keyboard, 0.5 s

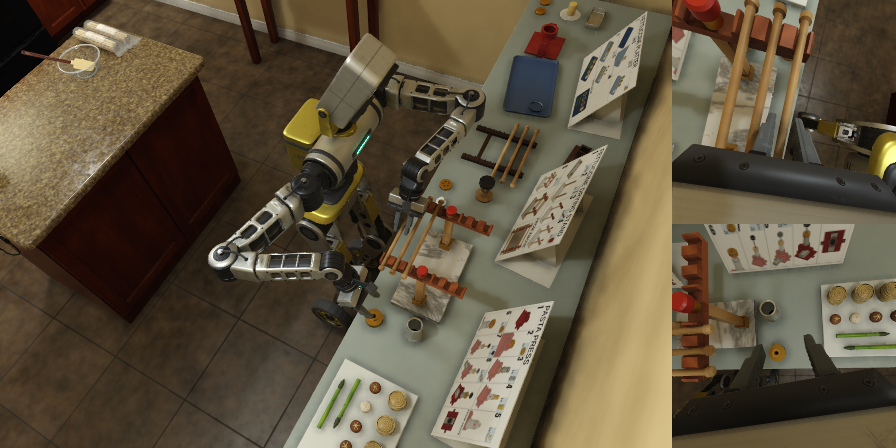R -27 1309 551, 43 89 -15, -33 0 -94, 55. L 75 1343 812, -20 90 -39, -88 0 47, 23. Base. Camera 1572, -8 84 53, 100 10 0

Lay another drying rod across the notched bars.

L> d8 r31 w11 q2
